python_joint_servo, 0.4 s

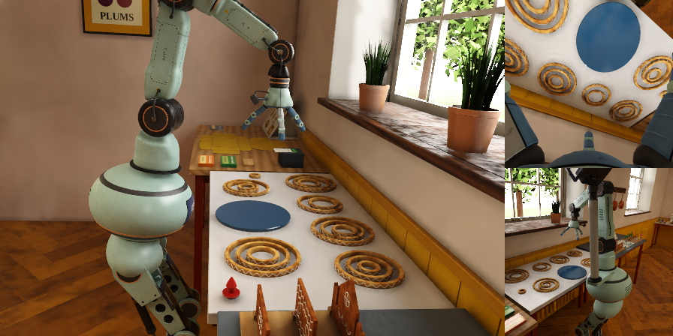R joints 13 -4 120 2 57 -103, 338 -74 1101, 0 0 -100, 0 100 0, 142, tips 0 -108 127, 95 55 129, -95 55 129. Torso joints 289. Base. Camera 134 -1335 1359, 10 96 -28, 99 -9 5
arm.servo_j([0.220, -0.073, 2.097, 0.031, 0.998, -1.806])
arm.gripper.move(0.142)
arm.move_thumb(0.000, -0.108, 0.127)
arm.move_index(0.095, 0.055, 0.129)
arm.move_middle(-0.095, 0.055, 0.129)
torso.move(0.289)
base.move(0.000, 0.000, 0.000)

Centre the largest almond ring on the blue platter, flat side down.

arm.servo_j([0.055, 0.013, 2.065, 0.006, 0.943, -1.515])
arm.move_thumb(0.000, -0.089, 0.142)
arm.move_index(0.079, 0.045, 0.142)
arm.move_middle(-0.079, 0.046, 0.141)
